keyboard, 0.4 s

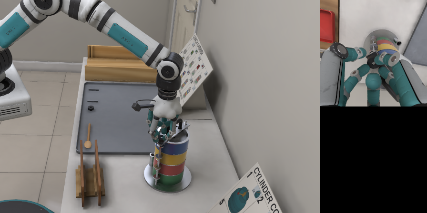R 79 759 1037, 0 100 1, 58 -1 82, 35, tips 0 -35 146, 16 -5 147, 6 21 149, 12 -17 93, -15 -5 146. Base. Camera 997, 5 53 85, 100 -9 0

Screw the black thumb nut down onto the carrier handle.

> a1 r1 q45 x3 middle 1 -10 -4
